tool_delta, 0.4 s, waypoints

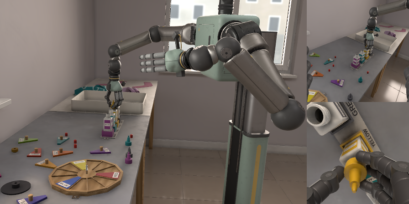R -214 452 1808, 0 100 0, 86 0 -51, 26, tips 0 -26 146, 23 7 145, 0 18 149, -23 7 145. L 33 123 1157, -50 16 85, 86 -4 51, 126, tips 0 76 145, 23 -74 147, 0 -74 147, -23 -74 147. Base. Camera 585, 1 23 97, 100 -4 0

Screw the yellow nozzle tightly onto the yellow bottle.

R500499501500500500484t500518494i500498499m500485496r500497499 L500500500500500500500 B500500500
